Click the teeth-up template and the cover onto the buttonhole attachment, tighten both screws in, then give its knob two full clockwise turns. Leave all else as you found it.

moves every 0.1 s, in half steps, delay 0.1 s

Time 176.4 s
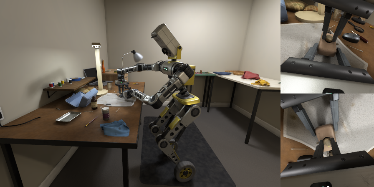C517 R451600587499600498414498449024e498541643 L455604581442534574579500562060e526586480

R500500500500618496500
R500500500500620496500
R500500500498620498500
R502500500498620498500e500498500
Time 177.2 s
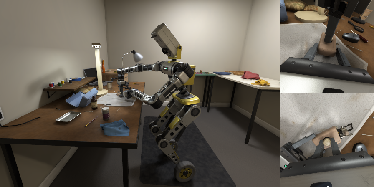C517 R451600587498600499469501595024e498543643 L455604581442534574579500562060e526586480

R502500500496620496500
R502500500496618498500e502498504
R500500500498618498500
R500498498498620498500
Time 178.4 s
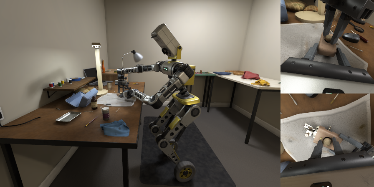C517 R451600587499600498598501479032e498545643 L455604581442534574579500562060e526586480

R500500500500492500500
R500500500500452500500
R500500500500406502500
R500500500500386502500e498488500
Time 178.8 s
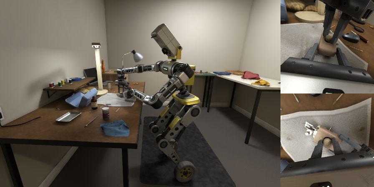C517 R451600587499600498600501494032e498545643 L455604581442534574579500562060e526586480

R500500500502382502500
R500500500502382502500
R500500500500382502500
R500500500500382502500
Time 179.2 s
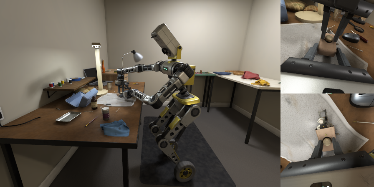C517 R451600587499600498569502572032e498543643 L455604581442534574579500562060e526586480

R500500500502382504500
R500500500502382504500
R500500500500382502500
R500500500500382502500
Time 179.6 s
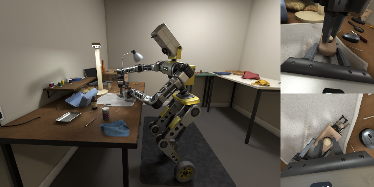C517 R451600587499600498488502599032e498543643 L455604581442534574579500562060e527586480

R500500500500382502500
R500500500502382502500e500490502
R500500500502382504500
R500500500500382502500
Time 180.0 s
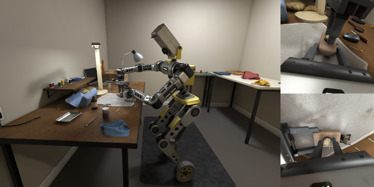C517 R451600587499600498415501553032e498542643 L455604581442534574579500562060e526586480

R500500500500382502500
R500500500502382502500
R500500500502382502500
R500500500502382502500
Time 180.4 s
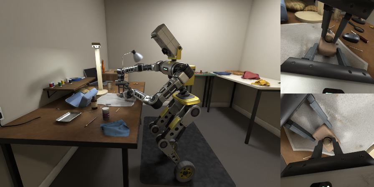C517 R451600587499600498405498468032e498542643 L455604581442534574579500562060e526586480

R500500500500390502500
R500500500500432502500
R500500500500476500500
hold
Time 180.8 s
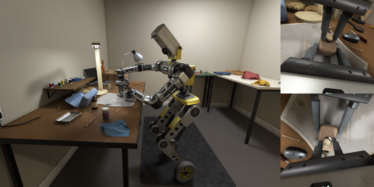C517 R451600587499600498451498413032e498542643 L455604581442534574579500562060e526586480

hold
R500500500500500500483
hold
hold
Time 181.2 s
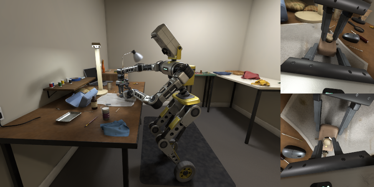C517 R451600587499600498453498412024e498542643 L455604581442534574579500562060e526586480

hold
R500500500500508500500
R500500500500550500500e498494498
R500500500500594498500
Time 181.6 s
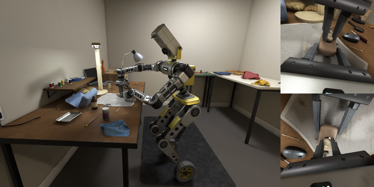C517 R451600587499600498447498415024e498542643 L455604581442534574579500562060e526586480

R500500500498614498500
R500500502498618498500
R500500502498618496500
R500500500498618496500
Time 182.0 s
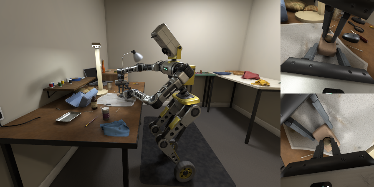C517 R451600587499600498401498483024e498542643 L455604581442534574579500562060e526586480

R500500500500618496500e498496498
R500500500500618496500
R500500500498618496500
R500500500498618498500
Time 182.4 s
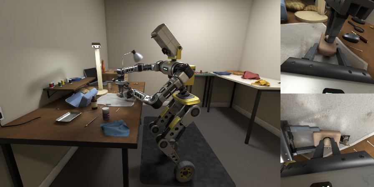C517 R451600587499600498425500566024e498542643 L455604581442534574579500562060e526586480

R502500500498618498500
R502500500498618496500
R500500500496618496500
R500500500498618496500
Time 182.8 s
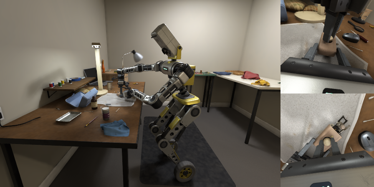C517 R451600587499600498504502600024e498543643 L455604581442534574579500562060e526586480

R500500500498618498500
R500500500498618498500e500500500
R500500500498618498500
R500500500498618498500
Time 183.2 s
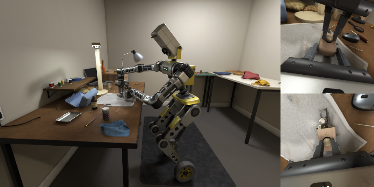C517 R451600587499600498580502560024e498544643 L455604581442534574579500562060e526586480

R500500500498618498500
R500500500498610498500
R500500500498570498500
hold
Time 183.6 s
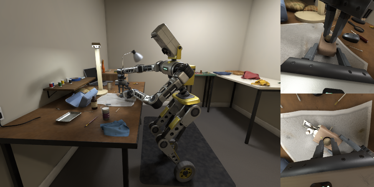C517 R451600587499600498599501483024e498545643 L455604581442534574579500562060e526586480

R500500500500504500500
hold
hold
R500500500500500500516 L500500500500500500520
hold
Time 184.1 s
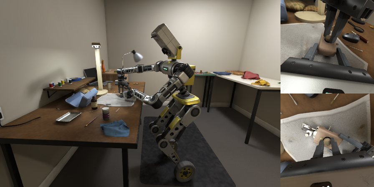C517 R451600587499600498598501479024e498545643 L455604581442534574579500562060e526586480

hold
hold
hold
R500494500
R500488500
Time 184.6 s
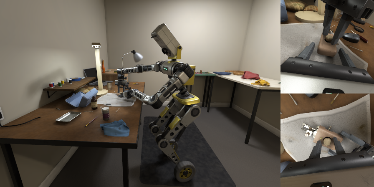C517 R451600587499600498598501478040e498545643 L455604581442534574579500562080e526586480

R502476504e500484504 L502496496
R506464510 L506490492
R510454520 L512480486
R512450530 L516474480
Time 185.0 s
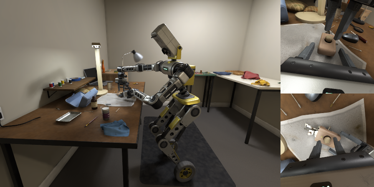C517 R452594588499600498598501479040e499542644 L456602580442534574579500562080e527586479

R514452534 L522464472
R514460532 L526460468
R512472524 L526462470
R508484516 L520466474
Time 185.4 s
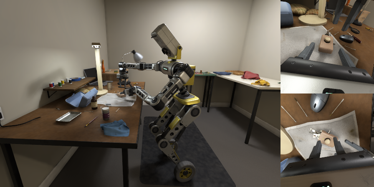C517 R455584595499600498598501479040e503539649 L461595574442534574579500562080e528586472

R502492506 L514476482
L508486488
R500500500 L504492496
hold
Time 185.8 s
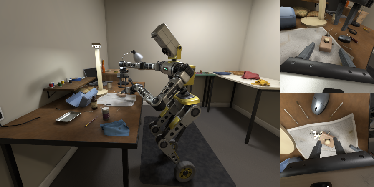C517 R455583596499600498598501479040e504538650 L464590570442534574579500562080e530585467

hold
L500500500
hold
hold
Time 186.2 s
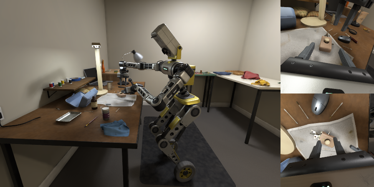C517 R455583597499600498598501479040e504538651 L464590570442534574579500562080e530585467

hold
hold
hold
hold
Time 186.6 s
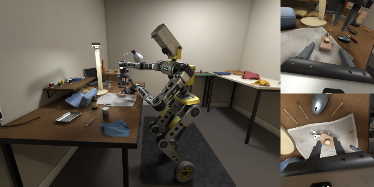C517 R455583597499600498598501479040e504538651 L464590570442534574579500562080e530585467

done
